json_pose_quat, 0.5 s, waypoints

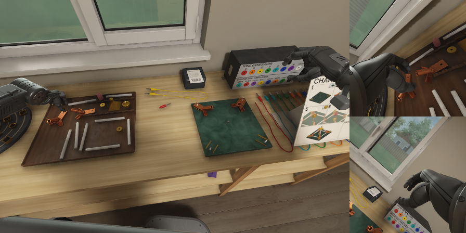R 518 -295 366, 58 28 -77, 70 32 64, 28, tips 13 19 105, 20 59 105, 5 60 105, -8 34 55, -18 33 50. L 555 535 107, -1 1 -100, -89 -45 1, 33, tips 13 -16 104, 20 -62 105, 5 -63 105, -8 -34 55, -18 -33 50. Base. Head 4 52. Camera 135 -2 624, 61 5 -79, 7 -100 -1
{"right": {"position": [0.518, -0.295, 0.366], "rotation": [0.179, 0.508, 0.791, 0.290], "gripper": 0.028, "thumb": [0.013, 0.019, 0.105], "index": [0.020, 0.059, 0.105], "middle": [0.005, 0.060, 0.105], "ring": [-0.008, 0.034, 0.055], "little": [-0.018, 0.033, 0.050]}, "left": {"position": [0.555, 0.535, 0.107], "rotation": [0.000, 0.852, -0.523, -0.006], "gripper": 0.033, "thumb": [0.013, -0.016, 0.104], "index": [0.020, -0.062, 0.105], "middle": [0.005, -0.063, 0.105], "ring": [-0.008, -0.034, 0.055], "little": [-0.018, -0.033, 0.050]}, "base": [0.000, 0.000, 0.000], "head": [0.071, 0.909]}

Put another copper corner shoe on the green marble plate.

{"right": {"position": [0.509, -0.284, 0.373], "rotation": [0.183, 0.506, 0.792, 0.287]}, "left": {"position": [0.548, 0.543, 0.106], "rotation": [0.001, 0.853, -0.522, -0.003], "gripper": 0.032, "thumb": [0.013, -0.017, 0.105], "ring": [-0.008, -0.034, 0.056], "little": [-0.018, -0.033, 0.049]}, "base": [-0.026, 0.059, -0.137], "head": [0.070, 0.908]}
